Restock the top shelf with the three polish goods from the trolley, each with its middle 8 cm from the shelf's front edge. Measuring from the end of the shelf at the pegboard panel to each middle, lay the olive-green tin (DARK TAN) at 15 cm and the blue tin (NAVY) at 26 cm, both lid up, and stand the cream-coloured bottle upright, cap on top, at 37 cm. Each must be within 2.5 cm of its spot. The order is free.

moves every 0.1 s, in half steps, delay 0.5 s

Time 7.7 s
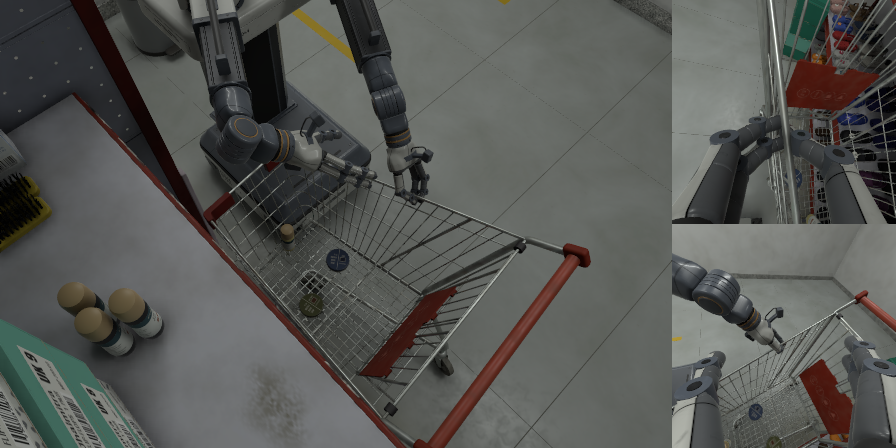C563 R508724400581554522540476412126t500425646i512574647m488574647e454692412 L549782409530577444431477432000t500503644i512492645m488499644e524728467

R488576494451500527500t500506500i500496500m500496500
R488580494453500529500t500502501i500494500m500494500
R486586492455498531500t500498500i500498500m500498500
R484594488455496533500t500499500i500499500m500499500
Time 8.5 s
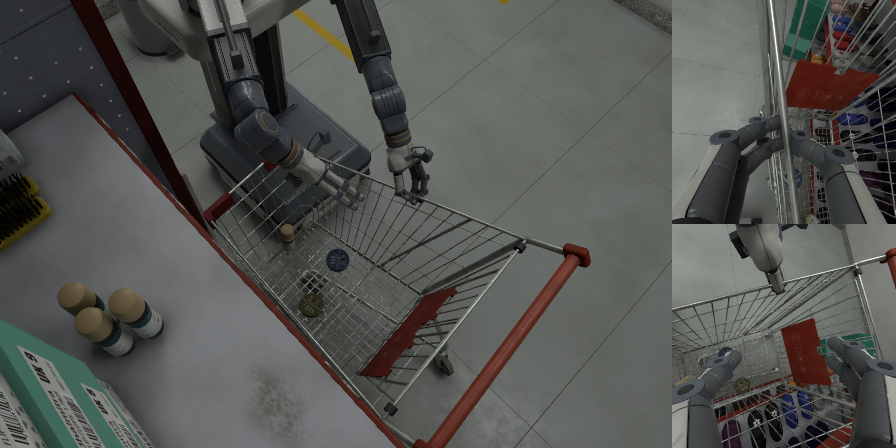C563 R503753395563577488551448431092t500444646i512554647m488554647e458704427 L549782409530577444431477432000t500503644i512492645m488499644e524728467

R470620477481486544500
R470618475487486546500
R470618473495486548500
R470614473501486548500
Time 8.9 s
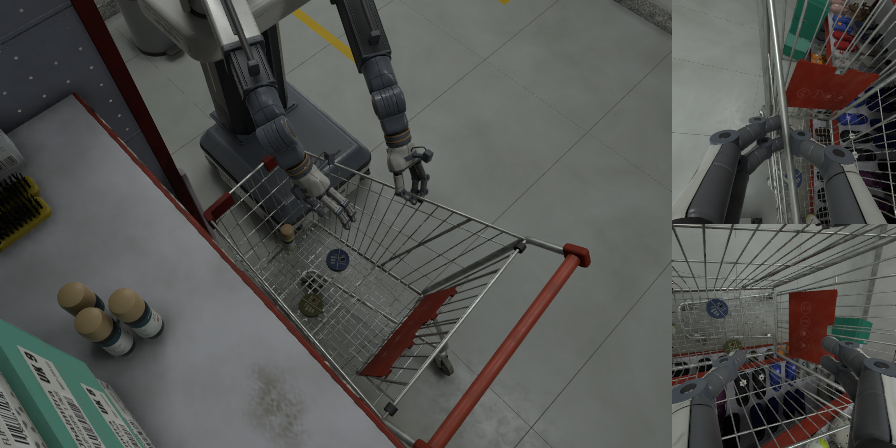C563 R499775391544584467567445450082t500450646i512548647m488548647e464719435 L549782409530577444431477432000t500503644i512492645m488499644e524728467

R472604475505486544500
R476592478505486538500
R480578478505490528500
R486566480504494518500
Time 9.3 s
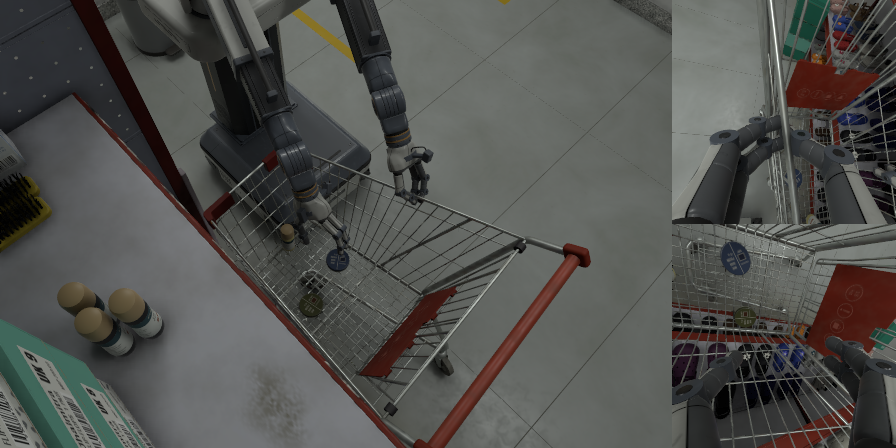C563 R493801385521588458586463465091t500445645i512553647m488553647e470738433 L549782409530577444431477432000t500503644i512492645m488499644e524728467

R490552484502498510500
R494538486
R496520492
R498504498500500500500
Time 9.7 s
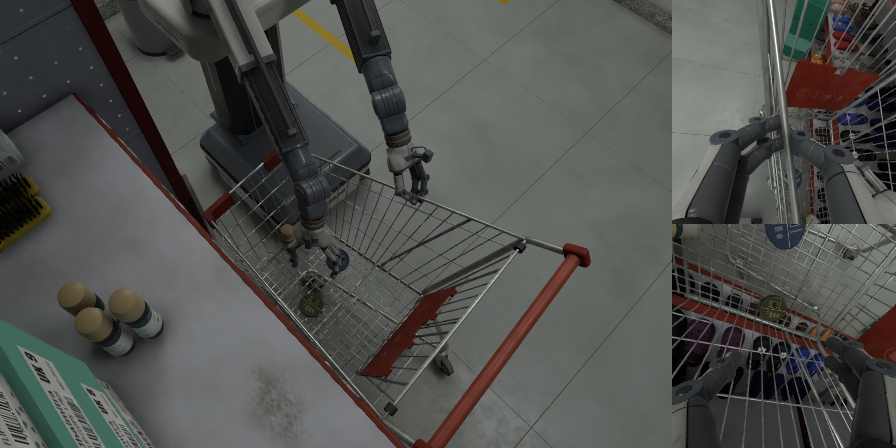C563 R486824380497592461596492475091t500445645i512553647m488553647e478756424 L549782409530577444431477432000t500503644i512492645m488499644e524728467

hold
hold
R502496502
hold
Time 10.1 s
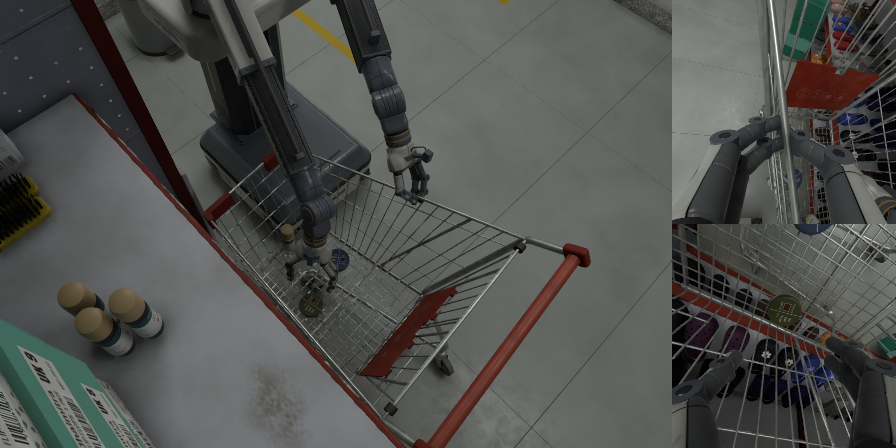C563 R484836376490592463597502477091t500445645i512553647m488553647e481767419 L549782409530577444431477432000t500503644i512492645m488499644e524728467

R502494504
R502492504
hold
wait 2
R500498502
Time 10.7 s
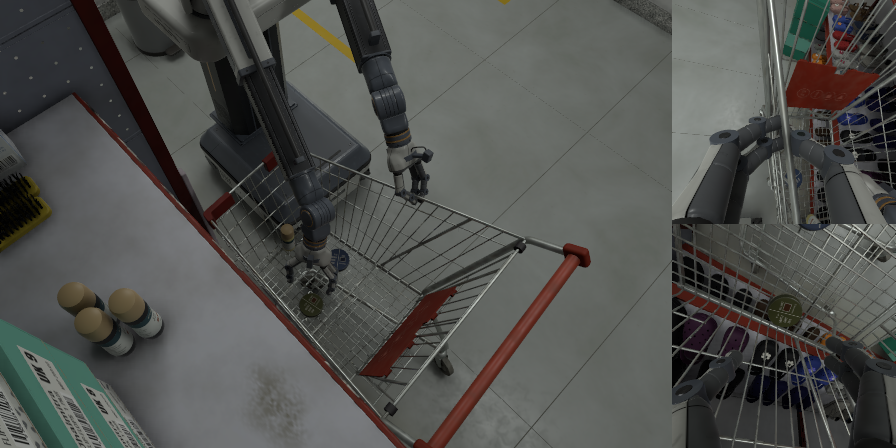C563 R484837375490592463597502477091t500445645i512553647m488553647e481768418 L549782409530577444431477432000t500503644i512492645m488499644e524728467

R500502502e500506500 Le508500506
R500510502e500514500 L502494508e508500508
R500518502e500522500 Le506502508
R500524502e500530500 Le506504508
R500530502e500536500 Le506504508
